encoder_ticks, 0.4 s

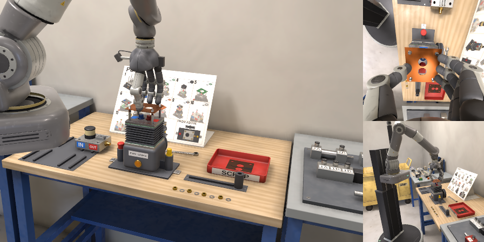R joints 24 31 62 122 -52 56 -1, 448 214 1018, 1 1 -100, 69 73 2, 61, tips 0 -42 175, 30 42 178, 0 42 178, -30 42 178. Torso joints 822. Base. Camera 46 -879 1354, 42 85 -33, 90 -43 4
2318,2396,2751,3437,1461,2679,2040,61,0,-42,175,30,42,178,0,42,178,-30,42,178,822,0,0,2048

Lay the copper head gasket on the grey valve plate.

2314,2399,2746,3439,1458,2675,2045,46,0,-30,172,30,36,177,0,36,177,-30,36,177,822,0,0,2048
